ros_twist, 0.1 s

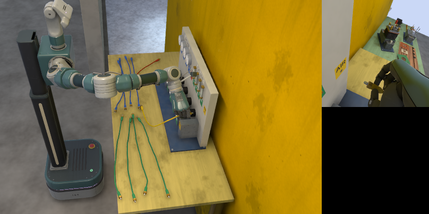R 673 -410 226, 31 0 -95, 2 -100 0, 0, tips 18 35 106, 19 56 108, 7 45 63, -10 43 56, -22 42 51. Base. Camera 335 -1467 1295, 14 72 -68, 99 -15 5

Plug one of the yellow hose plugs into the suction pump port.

twist: {linear: {x: 0.071, y: 0.002, z: 0.008}, angular: {x: 0.02, y: 0.17, z: 0.00}}
gripper: {position: 0.000}
thumb: {thumb_x: 0.000, thumb_y: 0.000, thumb_z: 0.000}
index: {index_x: 0.000, index_y: 0.000, index_z: 0.000}
middle: {middle_x: 0.000, middle_y: 0.000, middle_z: 0.000}
ring: {ring_x: 0.000, ring_y: 0.000, ring_z: 0.000}
little: {little_x: 0.000, little_y: 0.000, little_z: 0.000}
cmd_vel: {linear: {x: 0.000, y: 0.000}, angular: {z: 0.00}}
